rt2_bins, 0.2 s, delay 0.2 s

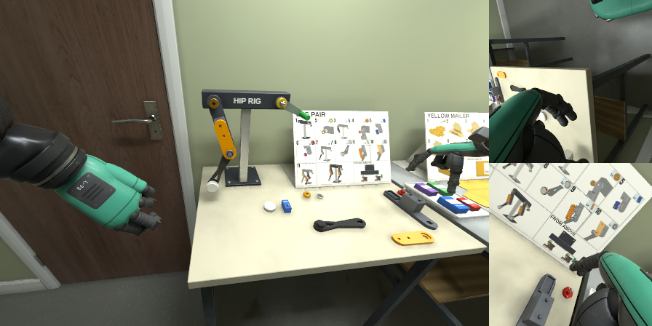R 569 -657 133, 0 0 -100, 100 -2 0, 96, tips 15 -12 123, 23 105 124, 7 106 125, -10 40 66, -21 39 60. L 494 142 161, 71 -1 -70, 47 75 47, 52, tips 15 -13 125, 24 -80 126, 6 -81 125, -10 -40 66, -21 -39 59. Base. Camera 211 -15 408, 86 -16 -48, -16 -99 4

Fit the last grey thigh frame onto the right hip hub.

0 129 128 110 128 129 131 59 128 131 128 128 120 128 128 122 128 128 128 128 128 128 128 128 128 128 128 128 128 116 128 128 128 128 128 128 128 128 128 128 128 128 128 128 128 128 128 128
